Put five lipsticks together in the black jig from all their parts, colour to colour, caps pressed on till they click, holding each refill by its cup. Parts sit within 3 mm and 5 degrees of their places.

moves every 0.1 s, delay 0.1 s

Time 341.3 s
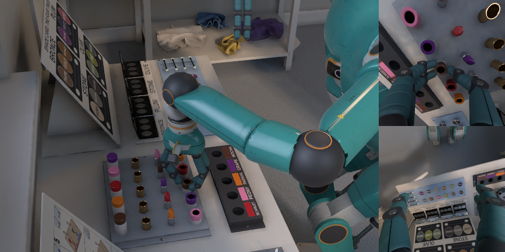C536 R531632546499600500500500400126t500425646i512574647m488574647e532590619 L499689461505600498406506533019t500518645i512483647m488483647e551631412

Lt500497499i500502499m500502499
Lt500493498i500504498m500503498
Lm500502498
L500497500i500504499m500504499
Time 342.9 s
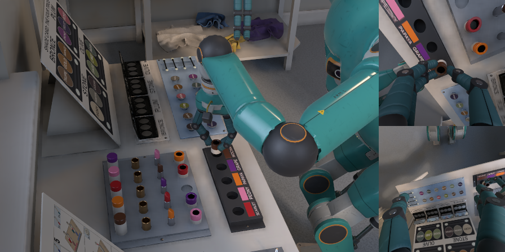C536 R531632546499600500500500400126t500425646i512574647m488574647e532590619 L516683488505600498406505533016t500517646i512484647m488485647e543634421

L501505501
hold
hold
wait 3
L499501500499500501500
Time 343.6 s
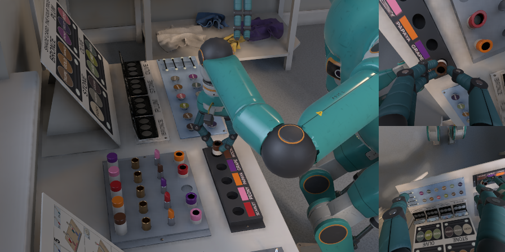C536 R531632546499600500500500400126t500425646i512574647m488574647e532590619 L517685489505600498406506533016t500517646i512484647m488485647e542635422

L499502501
L499503501499500501500
L500505500
L500507500
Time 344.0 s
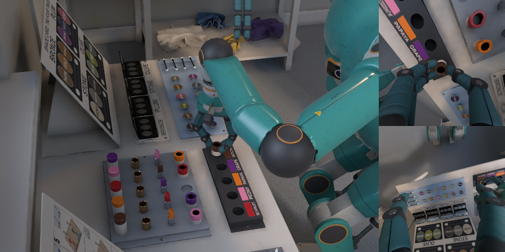C536 R531632546499600500500500400126t500425646i512574647m488574647e532590619 L516686489504600497406505533016t500517646i512484647m488485647e542635422

L500507500
L500507500
L500506500
hold
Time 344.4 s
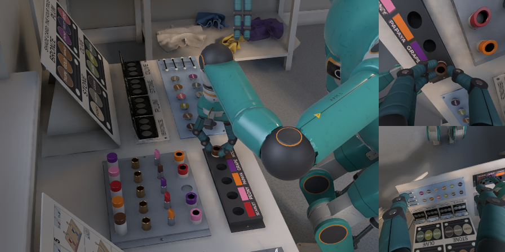C536 R531632546499600500500500400126t500425646i512574647m488574647e532590619 L517689489504600496406505533016t500517646i512484647m488485647e542637422

hold
Lt500495498i500504499m500503499
Lt500498500i500501500m500501500
Lt500501500i500499500m500499500
Lt500502500i500498500m500498500
Lt500504500i500497500m500497500
Lt500505500i500496500m500496500
Lt500513500i500489500m500488500
Lt500518500i500487500m500487500
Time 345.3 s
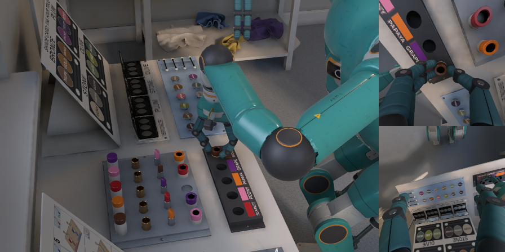C536 R531632546499600500500500400126t500425646i512574647m488574647e532590619 L517689489504600497406505533022t500520645i512481647m488481647e542637422

Lt500517499
Lt500508500
Lt500499500i500498499
L500495500t500496500
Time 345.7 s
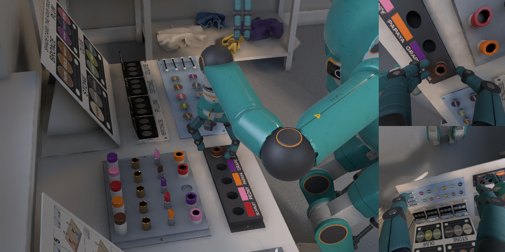C536 R531632546499600500500500400126t500425646i512574647m488574647e532590619 L517690489504600497406505533052t500538645i512468647m488469647e542637422

L500490499
L496488489t500498500
L491488477e510485487
L487490464
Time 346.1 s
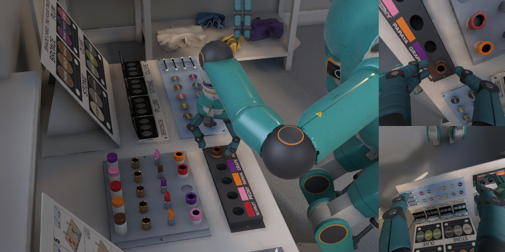C536 R531632546499600500500500400126t500425646i512574647m488574647e532590619 L516686487504600497406505533049t500534645i512468646m488468647e543635421

L484491455
L482493451
L482496451501500499500
L483499454
